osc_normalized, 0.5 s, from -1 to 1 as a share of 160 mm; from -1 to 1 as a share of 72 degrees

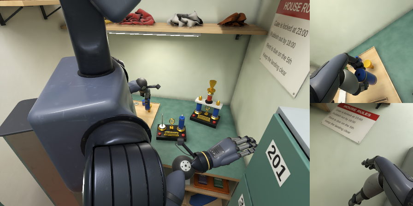R 469 -83 1138, 84 -2 -54, 54 -2 84, 96, tips 15 -12 123, 21 106 124, 4 106 125, -13 107 122, -28 104 102. L 301 588 975, 0 1 -100, -39 -92 -1, 29, tips 15 -23 124, 24 -67 125, 6 -68 125, -10 -43 55, -22 -42 51. Base. Camera 78 -361 1602, 24 80 -55, 96 -29 -1

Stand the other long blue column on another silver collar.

[0.000, 0.000, 0.000, 0.000, 0.000, 0.000, -1.00, 0.000, 0.000, 0.000, 0.000, 0.000, 0.000, 0.000, 0.000, 0.000, 0.000, 0.000, 0.000, 0.000, 0.000, 0.000, 0.140, -0.373, 0.196, -0.002, -0.003, -0.276, 0.70, -0.001, -0.008, -0.003, 0.000, 0.000, 0.000, -0.001, 0.013, -0.006, 0.000, 0.000, 0.000, 0.000, 0.000, 0.000, 0.000, 0.000, 0.000]
